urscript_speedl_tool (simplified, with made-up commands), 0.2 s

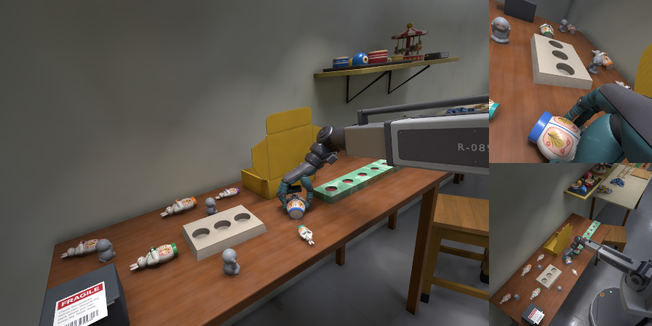R 117 389 684, -8 97 -23, -99 -5 11, 49, tips 16 13 122, 24 78 123, 6 76 123, -9 30 75, -17 31 66. Base. Camera 415, -3 33 94, 99 10 0

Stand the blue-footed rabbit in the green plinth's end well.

speedl(in_tool([0.003, -0.002, -0.005, 0.00, 0.00, 0.00]), a=5)
rq_move(163)
set_thumb([0.000, 0.009, -0.005])
set_index([-0.002, -0.013, -0.001])
set_middle([0.001, -0.011, -0.002])
set_ring([0.000, -0.001, -0.007])
set_little([0.000, -0.004, -0.014])
set_base([0.000, 0.000, 0.00])
